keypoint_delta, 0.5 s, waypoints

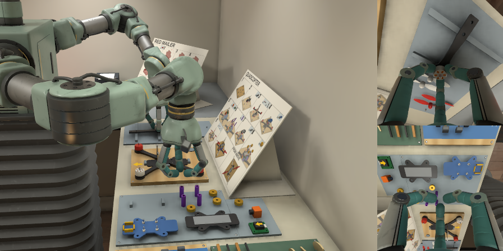R -11 444 806, 0 100 0, -92 0 38, 14, tips 0 -16 133, 13 7 132, -12 7 133. L -105 540 1352, 0 100 0, -92 0 39, 21, tips 0 19 145, 16 -9 145, -17 -9 145. Base. Camera 572, 1 37 93, 100 -2 0

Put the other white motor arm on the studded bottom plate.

R500500500496500501505500497t500500500i500500500m500500500 L584447401510499479486500518t500482490i476513485m523512485 B500500500
